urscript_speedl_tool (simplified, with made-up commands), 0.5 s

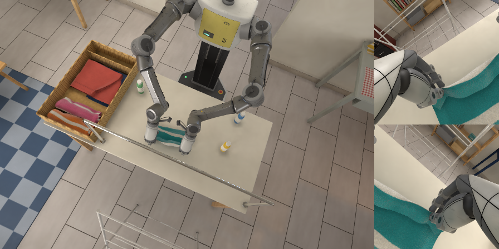R -68 1330 391, 4 99 12, -28 13 -95, 0, tips 18 47 132, 25 62 135, 6 64 136, -11 56 132. L 113 1324 338, 5 99 15, 29 -16 94, 0, tips 18 -47 132, 26 -62 136, 6 -60 134, -11 -56 131. Base. Camera 2218, 10 93 34, 99 -10 0

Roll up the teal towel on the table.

right: speedl(in_tool([-0.002, 0.013, 0.007, 0.00, 0.00, 0.00]), a=5)
right: rq_move(255)
right: set_thumb([0.000, 0.000, 0.000])
right: set_index([0.000, 0.000, 0.000])
right: set_middle([0.000, 0.000, 0.000])
right: set_ring([0.000, 0.000, 0.000])
left: speedl(in_tool([0.001, -0.015, 0.007, 0.00, 0.00, 0.00]), a=5)
left: rq_move(255)
left: set_thumb([0.000, 0.000, 0.000])
left: set_index([0.000, 0.000, 0.000])
left: set_middle([0.000, 0.000, 0.000])
left: set_ring([0.000, 0.000, 0.000])
set_base([0.000, 0.000, 0.000])
